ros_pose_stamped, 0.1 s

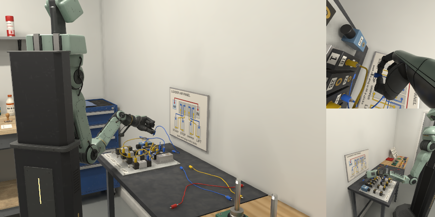R 644 -250 137, 12 -89 -44, 99 11 6, 1, tips 24 41 129, 32 67 131, 8 54 75, -14 52 67. Base. Camera -1187 -768 651, 95 24 -19, 25 -97 0
pose: {position: {x: 0.6438, y: -0.2499, z: 0.1371}, orientation: {x: 0.578, y: 0.620, z: -0.337, w: 0.411}}
gripper: {position: 0.0007}
thumb: {thumb_x: 0.0237, thumb_y: 0.0406, thumb_z: 0.1292}
index: {index_x: 0.0321, index_y: 0.0666, index_z: 0.1314}
middle: {middle_x: 0.0082, middle_y: 0.0544, middle_z: 0.0751}
ring: {ring_x: -0.0135, ring_y: 0.0515, ring_z: 0.0670}
base: {forward: 0.0000, left: 0.0000, turn_left: 0.000}

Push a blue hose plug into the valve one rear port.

pose: {position: {x: 0.6522, y: -0.2373, z: 0.1106}, orientation: {x: 0.552, y: 0.632, z: -0.356, w: 0.411}}
gripper: {position: 0.0000}
thumb: {thumb_x: 0.0272, thumb_y: 0.0553, thumb_z: 0.1212}
index: {index_x: 0.0274, index_y: 0.0535, index_z: 0.1228}
middle: {middle_x: 0.0082, middle_y: 0.0544, middle_z: 0.0750}
ring: {ring_x: -0.0135, ring_y: 0.0512, ring_z: 0.0674}
base: {forward: 0.0001, left: 0.0001, turn_left: 0.001}
